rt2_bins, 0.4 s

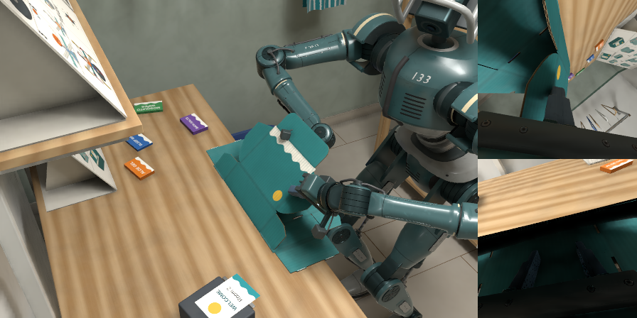R 507 -36 877, 86 0 -52, 0 -100 0, 60. L 496 105 970, 20 -85 -50, 60 -30 74, 0. Base. Camera 996 892 1840, -31 -70 -64, -91 42 -2

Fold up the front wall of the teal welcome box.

0 128 128 128 128 128 128 115 153 128 143 120 125 123 253 128 128 128
